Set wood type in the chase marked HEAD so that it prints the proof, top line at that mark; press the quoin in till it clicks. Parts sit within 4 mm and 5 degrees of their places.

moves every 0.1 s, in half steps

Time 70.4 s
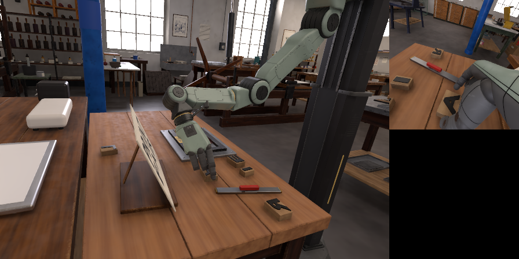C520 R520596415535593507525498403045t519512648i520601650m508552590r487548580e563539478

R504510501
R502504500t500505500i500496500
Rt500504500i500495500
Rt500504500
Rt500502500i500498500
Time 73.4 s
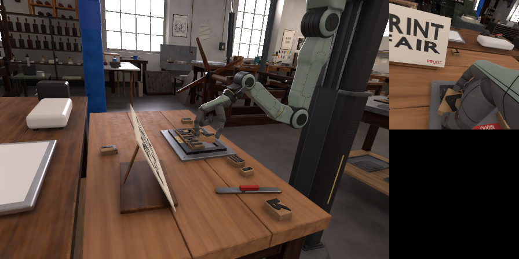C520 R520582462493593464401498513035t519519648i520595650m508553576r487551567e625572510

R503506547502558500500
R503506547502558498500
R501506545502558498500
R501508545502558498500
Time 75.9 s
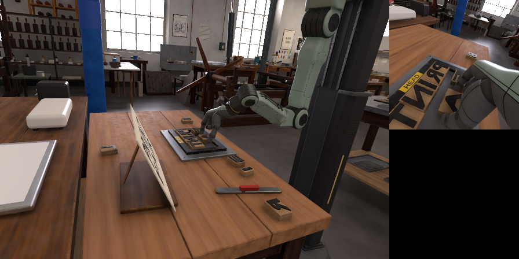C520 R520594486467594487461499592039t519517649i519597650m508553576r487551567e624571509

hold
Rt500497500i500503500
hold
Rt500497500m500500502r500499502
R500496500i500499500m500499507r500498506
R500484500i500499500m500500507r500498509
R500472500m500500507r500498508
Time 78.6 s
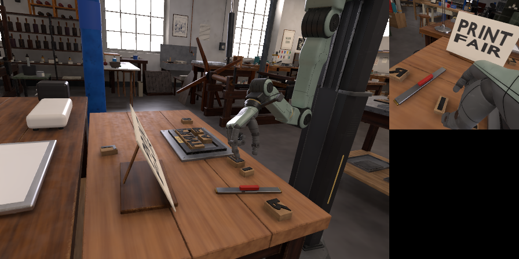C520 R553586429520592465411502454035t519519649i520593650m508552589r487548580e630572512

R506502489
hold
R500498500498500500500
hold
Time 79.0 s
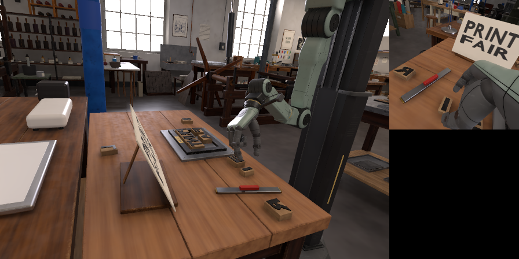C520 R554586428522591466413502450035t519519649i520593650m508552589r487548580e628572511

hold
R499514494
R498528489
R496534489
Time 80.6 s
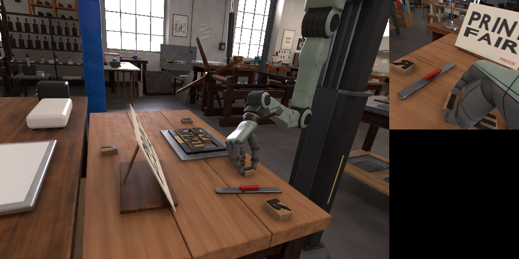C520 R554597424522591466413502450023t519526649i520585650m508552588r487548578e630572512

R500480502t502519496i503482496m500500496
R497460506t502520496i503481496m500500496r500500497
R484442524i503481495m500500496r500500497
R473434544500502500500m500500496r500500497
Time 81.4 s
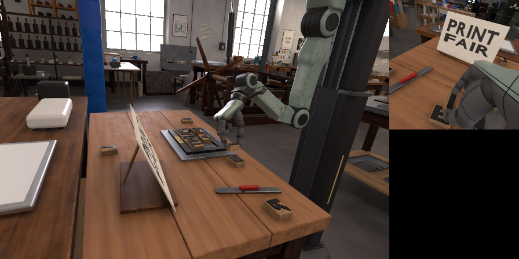C520 R541583446521591464411502454022t519527649i520584650m508552578r487549570e626572510

R444506594500508500500
R444504594502508500500
R445504592502506500500m500501499r500502499
R447504587502506500500
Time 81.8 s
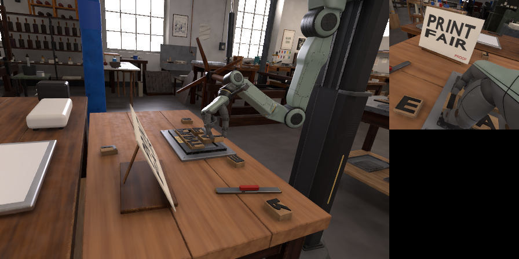C520 R530584464519591463409502458022t519527649i520584650m508553576r487550568e621571511

R459502568502506500500
R472502546
R486502524
hold
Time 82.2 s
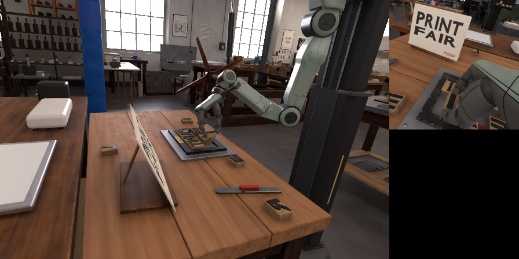C520 R523585476518591463408502461023t519527649i520584650m508554576r487552568e617571512

hold
hold
R500512498502502500500
R500524500500504500500
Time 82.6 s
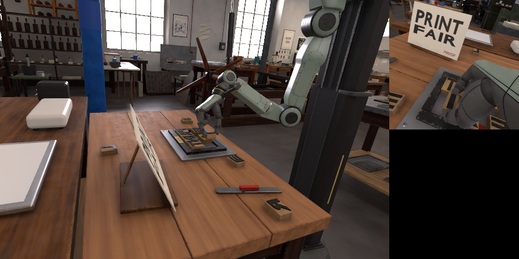C520 R524586475518591464408503462023t519527649i520584650m508554576r487552568e617571512

R500530500
R500530502
R500524502
R499518504
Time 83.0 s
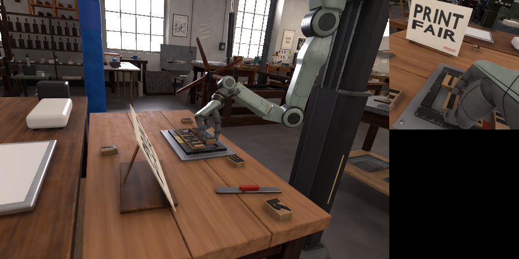C520 R523592476518591463407503462023t519527649i520584650m508554576r487552568e620571512

R498510510
R496504514
R493500517
R491500521
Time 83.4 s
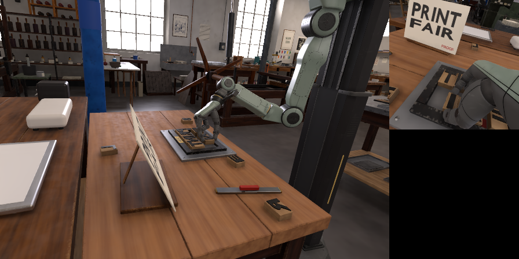C520 R522593479517591463407502462023t519527649i520584650m508554576r487552568e620571512

R491500521
R491500519t502515497i502486497
R494502511t501505499i501495499
R497504504t500499500i500501500
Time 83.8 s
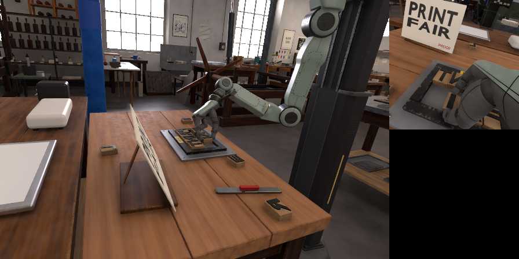C520 R521594482517591463407502462024t520527649i520585650m508554576r487552568e618571513

hold
Rt499499500
Rt499499500i500500499
Rt499496500i500502500
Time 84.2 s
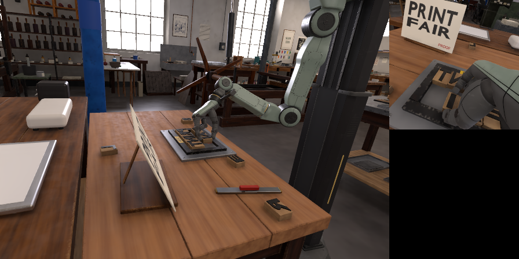C520 R521594482518591463407503462026t520526649i520587650m508554576r487552568e618571513

Rt499495500i500503500
Rt498495500
R502500500t498496500i500501500
R500490500t498496500i500499500
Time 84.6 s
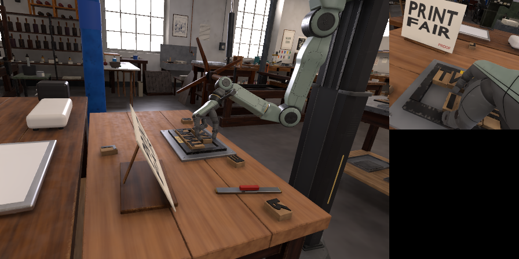C520 R521594482518591463407503462031t519521648i520590650m508554576r487552568e618571513

R500476500i500499500
R500464500t501501500m500499505r500498504
R503462496t501500500i500503500m500499507r500497507
R513470472t501499500i500504500m500500507r500497508
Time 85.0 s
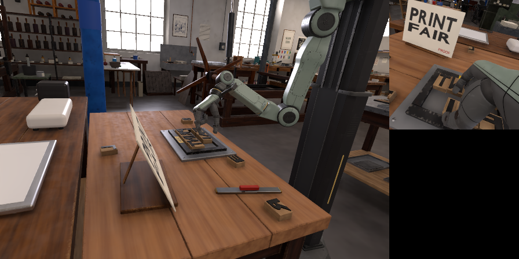C520 R521586481517591463407502463032t519520648i520590650m508553581r487549573e616571513

R526480441i499504500m500500507r500499507
R535490421m500500506
R541498411m500499505r500500503
R541500407
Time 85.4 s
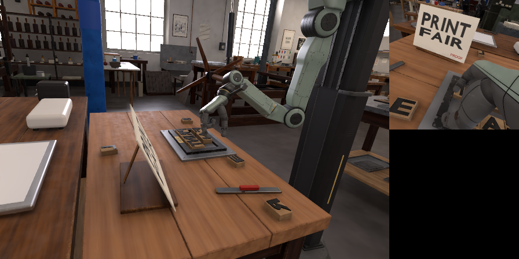C520 R528584466517591463407503463035t519519648i519593650m508553588r487548579e621571511

R543502408
R541502407
R541502407
R541502407
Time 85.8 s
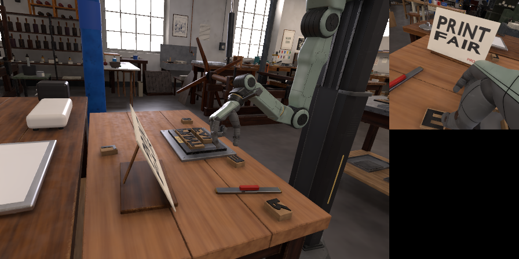C520 R538585443517592464407503463034t519519648i519593650m508552589r487548580e625572510

R541502409
R541500409
R541500407
R541502407500498500500
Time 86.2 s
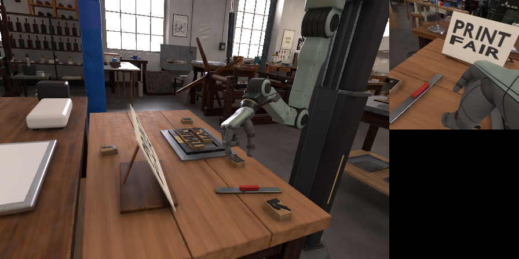C520 R547585422517592464407503462034t519519648i519593650m508552589r487548580e624571508

R541502407
R541502407
R541502409
R541500409
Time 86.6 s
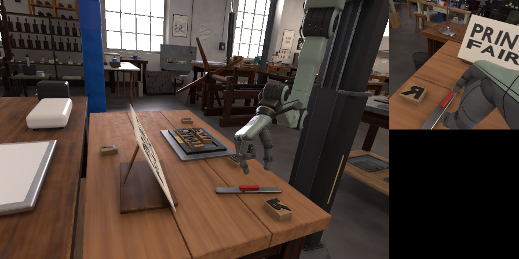C520 R555586404518592464408503462034t519519648i519593650m508552589r487548580e620571501

R541500409
R541502411
R538502417
R529500436
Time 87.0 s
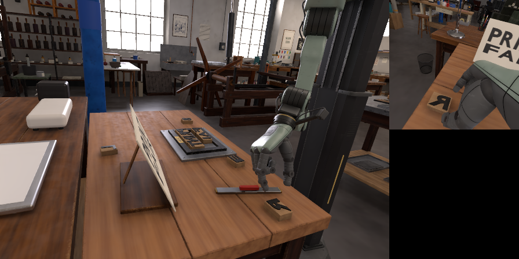C520 R565586382518592464408503462034t519519648i519593650m508552589r487548580e618568490

R519500457
R509500479
hold
hold
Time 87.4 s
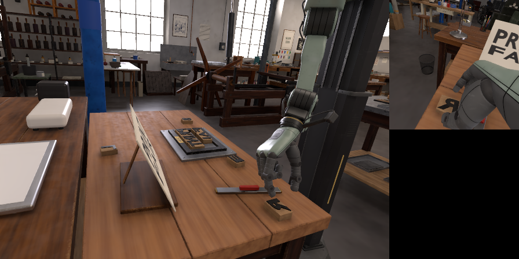C520 R567586378518592464408503462034t519519648i519593650m508552589r487548580e617567486

hold
hold
R492512501500494500500
R484524501498490500500
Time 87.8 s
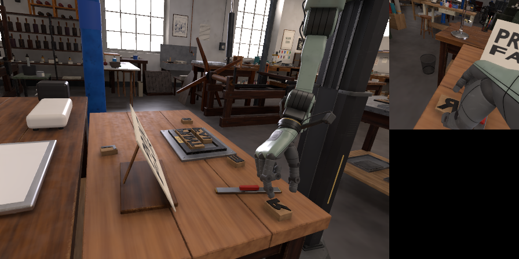C520 R566588378519591464409503459034t519519648i519593650m508552589r487548580e617568486

R486532500
R491536494
R500532490
R504526490t500502500i500498500
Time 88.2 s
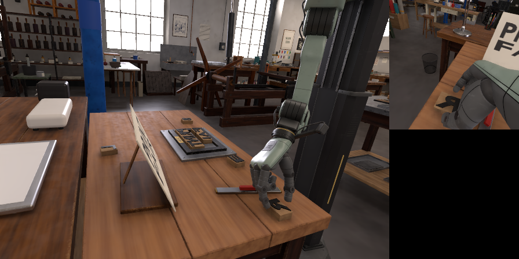C520 R564595377520591464409503458034t519519648i519593650m508552589r487548580e617568487

R505516495500500502500t500505500i500495500
R503510496
R500504498t500504500i500495500
Rt500503500i500495500
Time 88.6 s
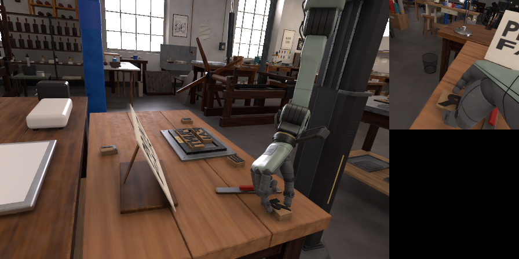C520 R565597376519591464409502458027t520524648i519588650m508552589r487548580e617568487

Rt500503500i500495500
Rt500503500i501495500
Rt500502500i500497500
Rt500509498i501490498m500500498r500501498
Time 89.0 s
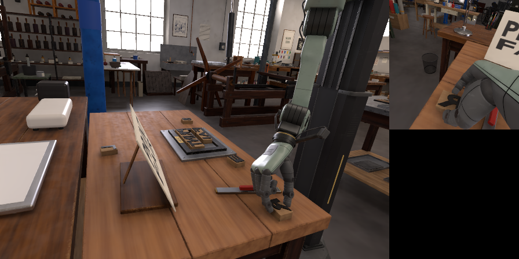C520 R565597376519591464409502458024t520525649i520585650m508552589r487548580e617568487

R500496500t501517497i502484496m500500496r500500496
R500482502t502519496i503482495
R497462508t502520496i503481496m500500496r500500496
R488442524m500500496r500500497
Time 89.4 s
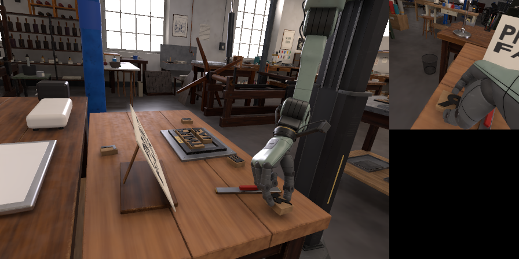C520 R564591377519591464409502458022t520527648i520584650m508552584r487549575e617568487

R480434547m500500496r500500497
R470448570m500500496r500501497
R464468587
R460486595502500498500m500500496r500501497
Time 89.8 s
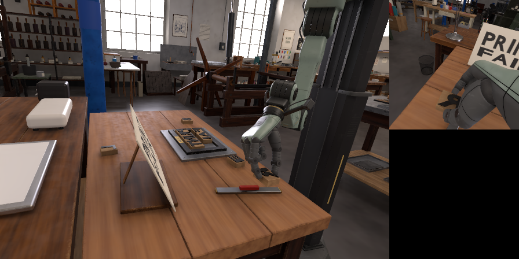C520 R557581394519591464409502458022t520527649i520584650m508552579r487550571e617569493

R460496597
R458500597m500501498r500501497
R458502597
R460502597500502500500
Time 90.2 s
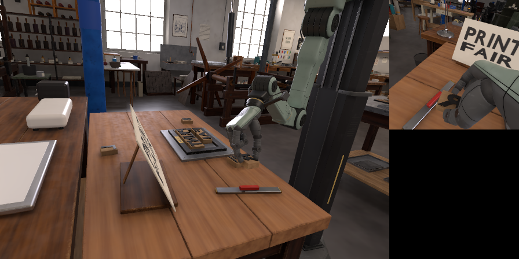C520 R548581415519591464409502458023t520527649i520584650m508553576r487551568e619571502

R460504597i502481495m500501499r499501499
R460506595502502500500
R458506595
R458506595
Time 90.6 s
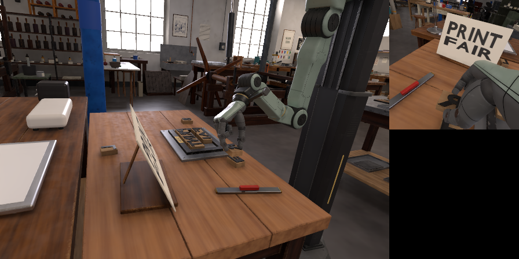C520 R540582437519591463409502459023t520527649i520584650m508554576r486551567e622571508

R458506595
R460506597502502500500
R460506597
R461508593500502500500
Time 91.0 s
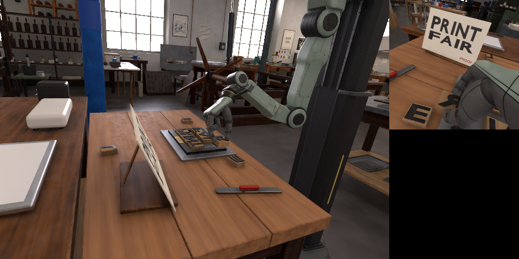C520 R531584458518591463408502460023t520527649i520584650m508554576r486551567e622571510

R462506585
R471504566
R480504545
R490502523
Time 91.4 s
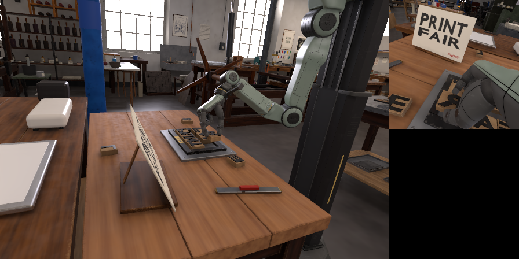C520 R525585471518591463408502460023t520527649i520584650m508554576r486551567e619571512

R497500506502502500500
hold
hold
R498512498
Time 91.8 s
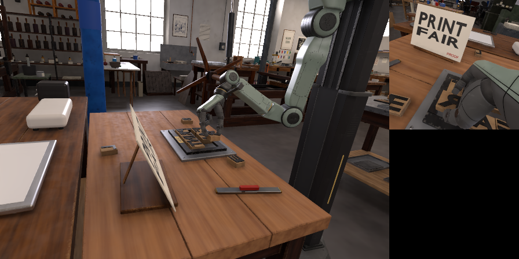C520 R525585472517591463408502461023t520527649i520584650m508554576r486551567e619571512

R498522500502502498500
R500524500
R500520500
R499512504
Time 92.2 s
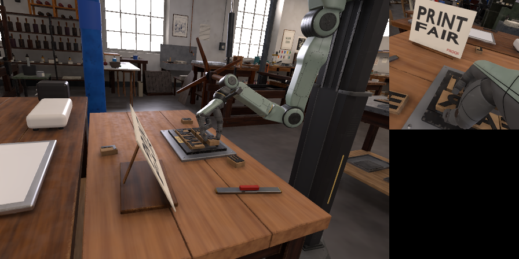C520 R525590472518592464408503462023t520527649i520584650m508554576r486551567e620571512

R497504506
R497502504
R500502502
R500506502
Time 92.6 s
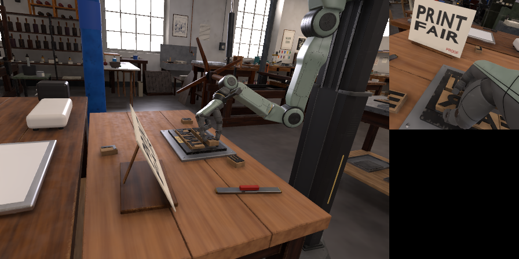C520 R524591472518592464408503462023t520527649i520584650m508554576r486551567e620571512

R500512502
R502516500
R502514500t502515497i502486497
R500510500t501505499i501495499
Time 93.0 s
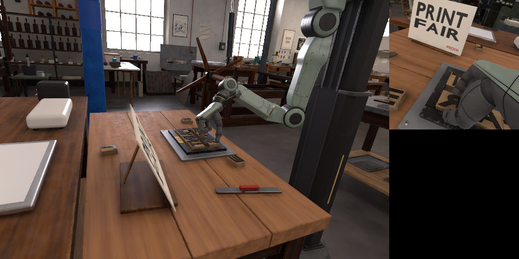C520 R525594473518592464408503462023t520526649i520584650m508554576r486551567e622571512

R500506500t500499500i500501500
hold
Rt499499500
Rt499498500i500499500
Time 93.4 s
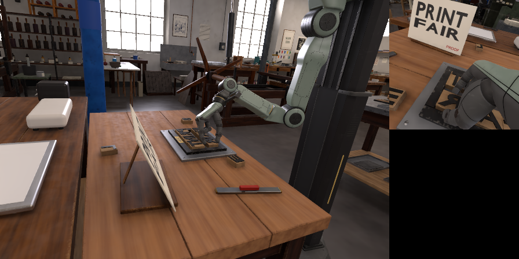C520 R525594473518592464408503462025t520526648i520586650m508554576r486551567e621571512

R500504500498500500500t499496500i500502500
Rt499494500i500503499
Rt499494500i500503499
Rt498494500i500502500
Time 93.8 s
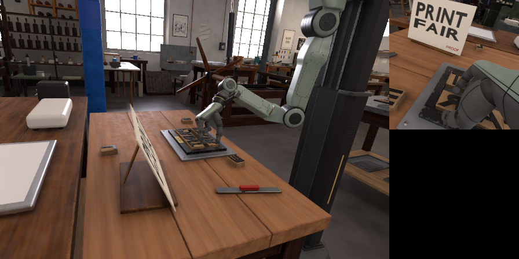C520 R524594473518591463408503462030t521522648i519589649m508554576r486551567e621571512

Ri500500501
R502502498t498496501
R502492498t498496501
R502478500
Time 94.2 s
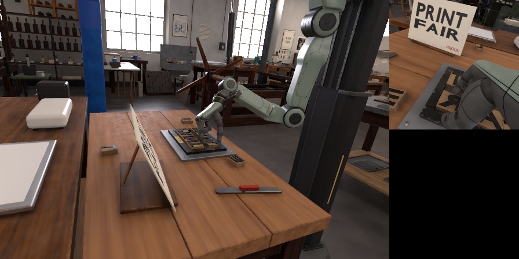C520 R525593473518591463408503462034t519518649i519589650m508554576r486551567e621571512

R500466500t500502500i500501500m500499504r500499504
R501462496i500502500m500499507r500499506
R510468473502502500500t501499500i500506500m500500507r501499506
R521478447504506503500t500494500i500508500m500500507r501499506
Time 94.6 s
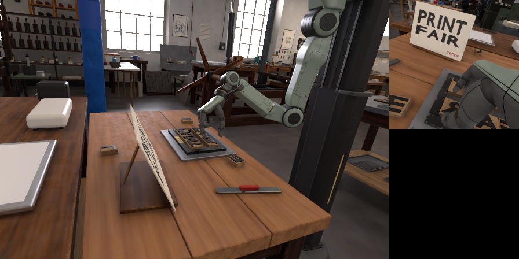C520 R526585469517592464407503463035t519519649i519593650m508553583r486550573e620571511

R531490424504508503500t500492500i500510500m500500507r500499506
R537498411504508503500t500494500r500499505
R537500409506508503500m500500503r500499503
R534502412504510503500
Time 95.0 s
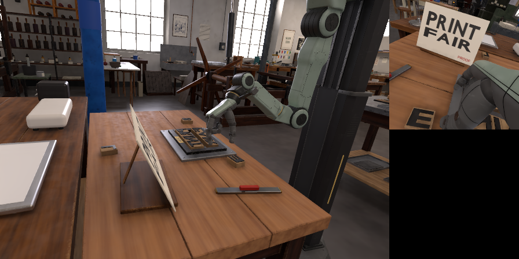C520 R533585449513594467405502470046t519512649i519601650m508553589r487549579e624572510

R534502412504510503500
R534500412504508503500
R535500410504508503500
R537502409504508503500
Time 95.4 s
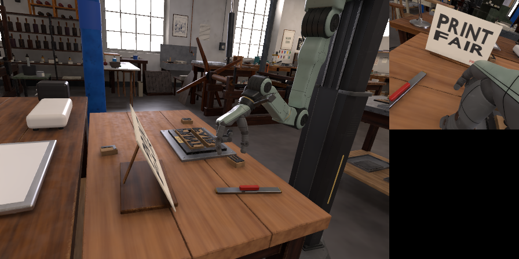C520 R540585432509595469403502476046t519511649i519601650m508553589r487548580e624571508

R537502407504510503500
R535502406504510503500
R535502410504508501500
R534502414506508501500
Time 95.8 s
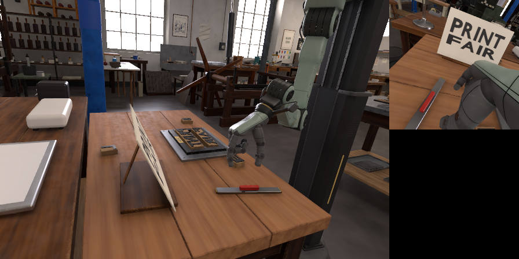C520 R548586409505596473401501484046t519511649i519601650m508553589r487548580e620570498

R528500430504506501500
R520500451502504500500
R510500475
R503498492
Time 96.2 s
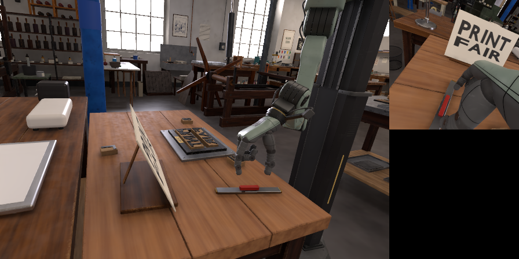C520 R552586400504597475401500487046t519511649i519601650m508553589r487548580e618569490

hold
hold
R496514497
R493528495
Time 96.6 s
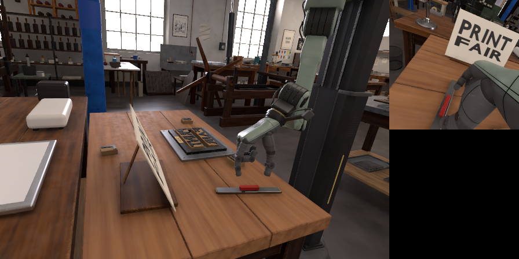C520 R552588399504597475401501487046t519511649i519601650m508553589r487548580e618569490

R490536496
R490536496500500502500
R495532495
R501526494t500502500
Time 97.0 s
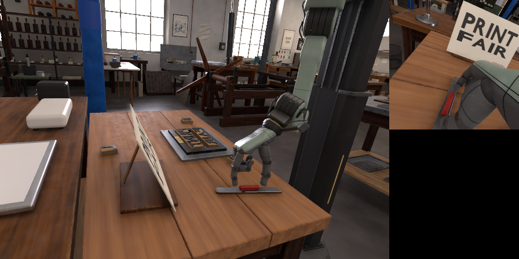C520 R550595398503597475401500487046t519511649i519601650m508553589r487548580e618569492

R503518494t500505500i500497500
R501510496
Rt500504500
R500502500t500504500i500496500
